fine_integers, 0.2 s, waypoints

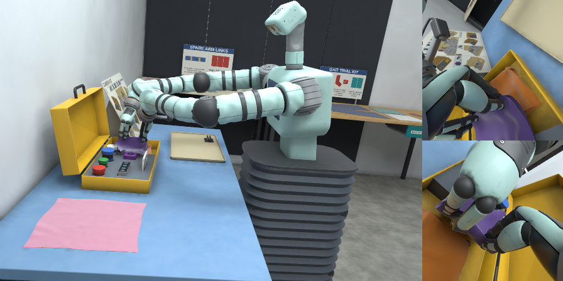R 662 -40 86, 15 1 -99, 19 98 4, 0, tips 12 30 106, 17 42 105, 4 42 105. L 589 -40 85, 15 0 -99, -20 98 -3, 0, tips 12 -29 106, 18 -41 105, 4 -43 105. Base. Camera 448 1307 488, -9 -96 -28, -99 6 11
66191,-3969,8611,2910,29751,336,0,1218,3005,10569,1671,4166,10528,414,4247,10544,58853,-3979,8471,-3005,29772,-184,0,1168,-2921,10568,1753,-4058,10496,351,-4285,10542,0,0,0

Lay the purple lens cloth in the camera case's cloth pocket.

66171,-5281,8212,2925,29831,331,17,1472,4977,9861,1636,3130,10122,370,3800,10347,58945,-5284,8131,-3004,29783,-177,0,1394,-4833,9952,1668,-3144,10149,362,-3872,10270,-7,-79,-5
